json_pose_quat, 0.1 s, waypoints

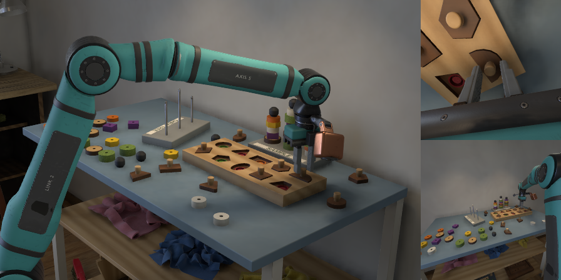R 827 -45 884, 0 1 -100, 100 8 0, 30. Camera 119 -1398 1512, 29 89 -34, 95 -31 1
{"arm": {"position": [0.827, -0.045, 0.884], "rotation": [0.004, -0.679, -0.734, -0.002], "gripper": 0.030}}

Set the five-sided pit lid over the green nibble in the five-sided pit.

{"arm": {"position": [0.836, -0.048, 0.898], "rotation": [0.001, -0.682, -0.731, 0.001]}}
